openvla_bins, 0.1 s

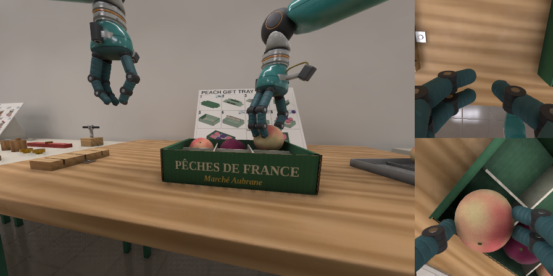R 151 -18 338, -5 100 8, -82 1 -57, 55, tips 0 -37 145, 12 36 147, -12 36 147. L -208 -93 318, 0 99 12, 98 2 -21, 15, tips 0 17 146, 12 -16 147, -12 -15 147. Base. Camera 116, 0 -99 -12

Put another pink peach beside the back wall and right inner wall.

128 133 129 128 128 128 82 128 128 128 128 128 128 128 128 128 128 128 128 128 128 128 31 128 128 128 128 128 128 128 128 128 128 128 128
